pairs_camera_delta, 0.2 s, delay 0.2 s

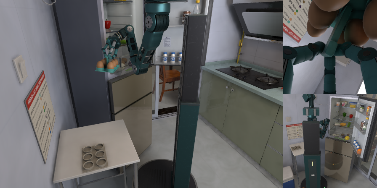R -208 -239 1136, -23 89 -40, 97 18 -15, 8, tips 0 -17 152, 8 5 149, -8 5 149. Base. Camera 1529, -2 -91 -42

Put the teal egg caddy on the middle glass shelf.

position x=+23 y=-83 z=+56 rotation rx=+1.6 ry=+13.0 rz=+7.8 grip=+12 thumb thumb_x=+0 thumb_y=+37 thumb_z=-28 index index_x=-16 index_y=-24 index_z=-17 middle middle_x=+17 middle_y=-24 middle_z=-18 | base forward=+0 left=+0 turn_left=+0.0
